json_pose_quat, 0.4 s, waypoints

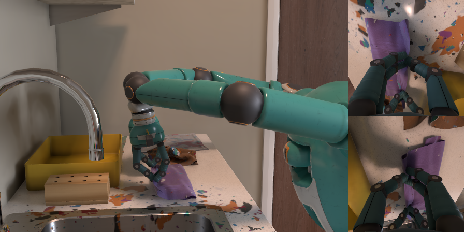R 573 -62 44, -17 1 -99, -99 -1 17, 0, tips 0 -4 143, 12 7 146, -12 2 144. L 573 64 44, -15 0 -99, 99 0 -15, 0, tips 0 5 143, 12 -6 145, -12 -6 145. Base. Camera 637 1159 412, -11 -98 -18, -99 11 -1
{"right": {"position": [0.573, -0.062, 0.044], "rotation": [0.057, 0.706, -0.703, -0.062], "gripper": 0.000, "thumb": [0.000, -0.004, 0.143], "index": [0.012, 0.007, 0.146], "middle": [-0.012, 0.002, 0.144]}, "left": {"position": [0.573, 0.064, 0.044], "rotation": [0.055, -0.705, -0.705, 0.053], "gripper": 0.000, "thumb": [0.000, 0.005, 0.143], "index": [0.012, -0.006, 0.145], "middle": [-0.012, -0.006, 0.145]}, "base": [0.000, 0.000, 0.000]}

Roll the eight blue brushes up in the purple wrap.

{"right": {"position": [0.573, -0.062, 0.029], "rotation": [0.037, 0.708, -0.704, -0.041], "thumb": [0.000, 0.003, 0.139], "index": [0.012, -0.001, 0.142], "middle": [-0.012, -0.001, 0.142]}, "left": {"position": [0.572, 0.064, 0.029], "rotation": [0.034, -0.706, -0.706, 0.036], "thumb": [0.000, -0.003, 0.139], "index": [0.012, 0.000, 0.143], "middle": [-0.012, 0.001, 0.142]}}
